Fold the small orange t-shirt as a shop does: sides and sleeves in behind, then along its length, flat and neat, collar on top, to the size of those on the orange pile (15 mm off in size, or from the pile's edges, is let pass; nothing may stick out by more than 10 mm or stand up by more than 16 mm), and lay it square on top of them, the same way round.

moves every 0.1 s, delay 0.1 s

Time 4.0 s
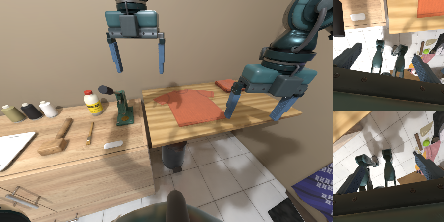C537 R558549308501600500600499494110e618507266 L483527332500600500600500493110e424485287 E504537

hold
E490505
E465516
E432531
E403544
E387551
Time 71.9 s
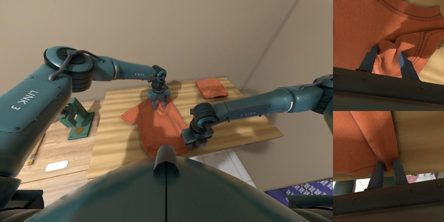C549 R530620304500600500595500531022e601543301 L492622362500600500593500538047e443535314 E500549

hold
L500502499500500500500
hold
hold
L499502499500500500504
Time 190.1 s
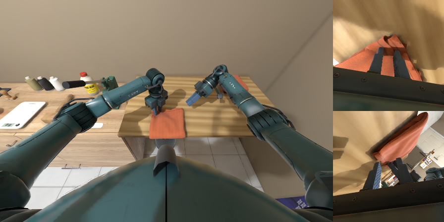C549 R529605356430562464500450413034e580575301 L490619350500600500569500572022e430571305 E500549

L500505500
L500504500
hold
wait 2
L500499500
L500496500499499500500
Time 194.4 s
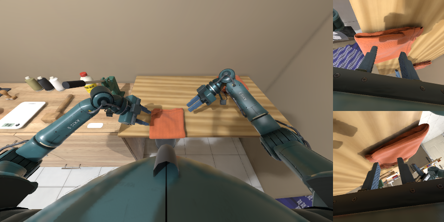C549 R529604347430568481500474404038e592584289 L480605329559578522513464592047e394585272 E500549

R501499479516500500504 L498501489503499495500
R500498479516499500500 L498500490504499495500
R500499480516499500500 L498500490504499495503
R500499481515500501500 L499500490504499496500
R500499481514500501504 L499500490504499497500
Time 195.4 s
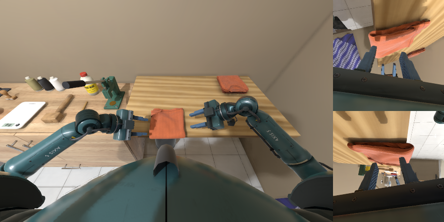C549 R529605325430568521500530405050e610592258 L479606318568564535503449586050e385586253 E500549

R498504480514500500503 L499504490507499498500
R498505481514500500500 L500505490507499498500
R497505482514500501500 L500506490508500498500
R497506485514500500500 L500506491508500499500
R497506487513500500500 L500506492508500499503
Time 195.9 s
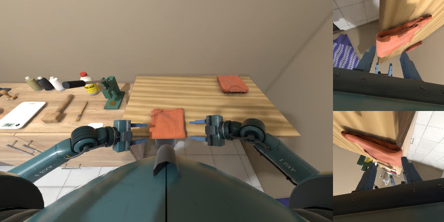C549 R528607315429559538500554416054e615591241 L479608313570556544500437578053e382584243 E500549

R497506489513500500500 L500505494509500499500
R497506492513500500503 L500506495509500500500
R498507495514500500500 L500507496509500500500
R498509497514500500500 L501508497510500500500
R498511497514500500500 L501509498512500500500e508508479
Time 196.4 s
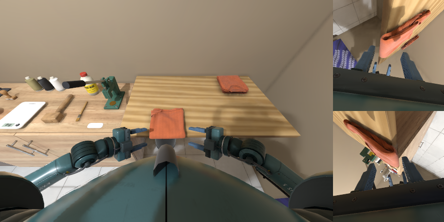C549 R526611311429548552500574433057e615590227 L479611310570547553500425566056e382585234 E500549

R499512498514500500500 L501510498513500500500e512511476
R499512498514500500500 L502511498514500500500e513511477
R499512498514500500500 L503511498514500500500e513510480
R499511498513500500500 L503510498512500500500e511508484
R498509498511500500500 L502509499511500500500e509507488
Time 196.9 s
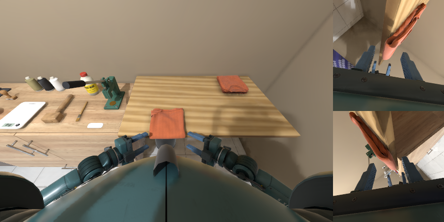C549 R526617310429532563500589455057e614589220 L480617309570532564500411545056e387590222 E500549

R498507499509500500500 L502507499509500500500e507505492
R498504500506500500500 L503504500506500500500e506504496
R496502502504500500500 L505502502504500500500e506505499
R494501505502500500497 L506501505e507507502
R493501508501500500497 L506500508501500500500e508509504
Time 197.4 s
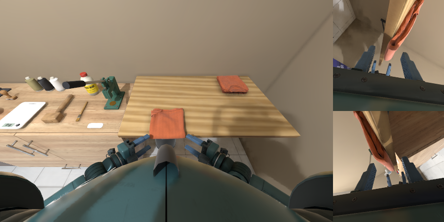C549 R524620310429523566500594467057e614590221 L481620309570524567500406533056e391593219 E500549

R491500510501500500500 L507500510501500500497e509510506
R491500512 L508500511501500500500e509511507
R492500511501500500500 L508500511501501500500e509510507
R494500509 L506500509e508507505
R495499506 L504500506501500500500e506505503
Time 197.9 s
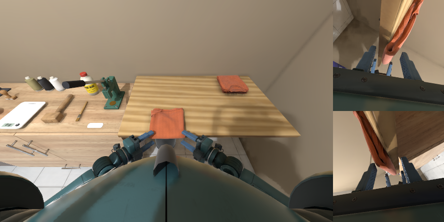C549 R520620316429522567500595469054e609595224 L485619315571522567500405531053e396598222 E500549

R497500503 Le503503501
hold
hold
hold
R499499502500500500493 L501499502500500500492
R499498503500500500484 L502498503500500500483
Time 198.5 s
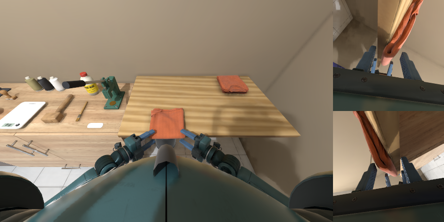C549 R519620317429522567500595469054e608597225 L486619316570522568500405531053e398599223 E500549

R499498502 L501498503
hold
R500499500 L500499500
R500500500500500500491 L500500500500500500492
hold
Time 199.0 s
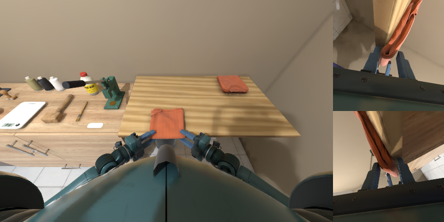C549 R518619318429522567500595469038e607597226 L487619317570522568500405531036e399600223 E500549

R500501499501500500490 L500501499500500500490
R500502499 L500502498
R500502499500500500490 L500504498500500500491
R500504499500500500500 L500505498
R500503500500500500494 L500504499500500500494
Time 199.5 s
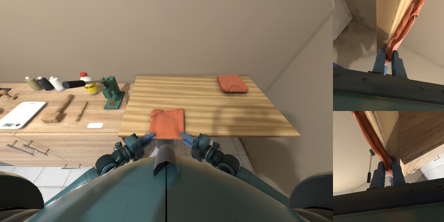C549 R518620317429522567500595469012e607597225 L487620316570522568500405531011e398600223 E500549

R500504499500500500494 L500503499499500500494
L500504499
R500504499
hold
L500503499499500501500
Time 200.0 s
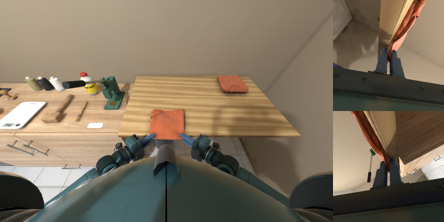C549 R518621317429520567500596470007e608597226 L487620316570521568499405530007e398600223 E500549

hold
hold
hold
R500502499497500499500 L500502499497500500500
R500501499495500499500 L500501499496500500500
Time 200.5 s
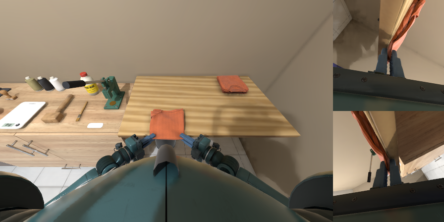C549 R518621317429521567500595470007e608597226 L487620316570521568499405530007e399600223 E500549

R500499499493500500500 L500499499493500501500
R500496499492500500500 L500496498491500501500
R501493498490500499500 L499493498490500500500
R501492498489500500500 L499491499489500500500
R500490499488500500500 L500490499488500500500
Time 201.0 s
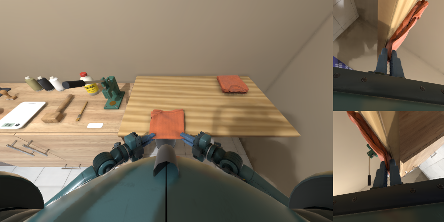C549 R518618316429531563500590457007e606598224 L486618315570530564500410543007e401601221 E500549

R500489500488500500500 L500490499488500500500
R500489499488500500500 L500489499488500500500
R500490499489500500500 L500489500488500500500
R500490500489500500500 L500490499489500500500
R500490500489500500500 L500490499489500500500
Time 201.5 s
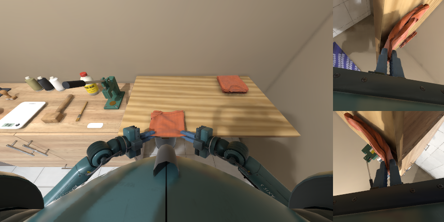C549 R518613316429544555500579438007e603600226 L487612315570544556500421562007e403603225 E500549

R499490499489500500500 L500489499489500500500
R499489499489500500500 L500489500488500500500
R500489499488500500500 L500489499488500500500
R500488499488500501500 L500489499488500500500
R500488500488500500500 L500488499488500500500
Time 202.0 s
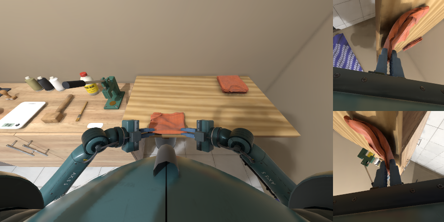C549 R518607315429555545500564423007e603602234 L487606314571555545500436577007e404605234 E500549

R500488500488499500500 L500487500489500500500
R500488499489499500500 L500488500489500500500
R500488499490500500500 L500488499489500500500
R499488500490500500500 L500488499490500500500
R500488500490500500500 L500487499490500500500
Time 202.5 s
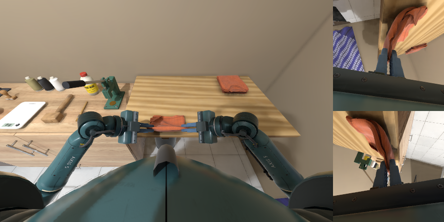C549 R518600315429563533501547412007e602601246 L487599313571563533500454589007e406605246 E500549

R500487499490500500500 L500487500490500500500
R500486499490500500500 L500486500491500500500
R500486500490500500500 L500486500491500500500
R500487500491500500500 L500486499491500500500
R499487500492500501500 L500487500491500500500
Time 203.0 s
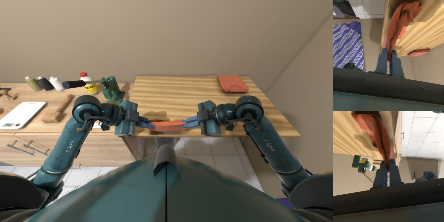C549 R518593314430568521501530405007e601599258 L487592313571567522500470595007e407603258 E500549

R499487500492500501500 L500487500492500500500
R500487500493500500500e494497516 L500487500493500500500
R500487499494499500500 L499487499494500500500
R500487500495500500500 L499487500495500500500
R500487500495500500500 L500487500495500500500
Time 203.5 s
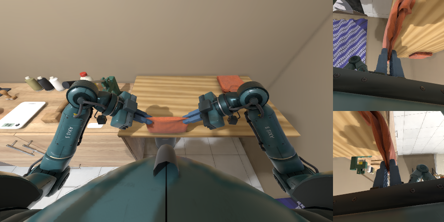C549 R518586314429570512501517402007e598597267 L486585313571570513500483598007e409600268 E500549

R500487500495500500500 L501486500495500500500e500491515
R500486500495500500500 L500486500495500500500e493486515
R500486500496500500500 L500486500496500500500e491485514
R500486500496500500500 L500487500496500500500e493486513
R500487500496500500500 L500487500496500500500e494487512
